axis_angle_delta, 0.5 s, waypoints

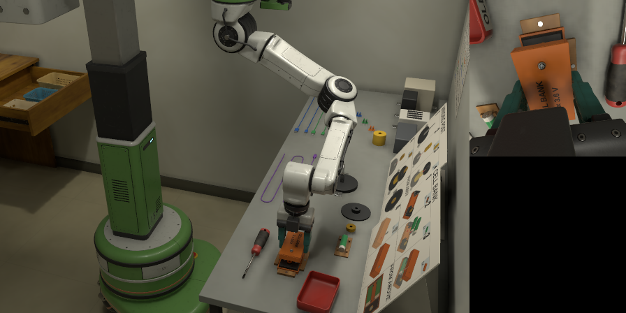R 606 -377 50, 0 0 -100, -100 4 0, 59. Base. Camera 774 -1530 1008, -24 83 -50, 96 28 -1

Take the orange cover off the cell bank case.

position: 2.6 10.4 1.9; rotation: 0.72 0.63 0.29 0.1; gripper: 4.9
base: 0.0 0.0 0.0
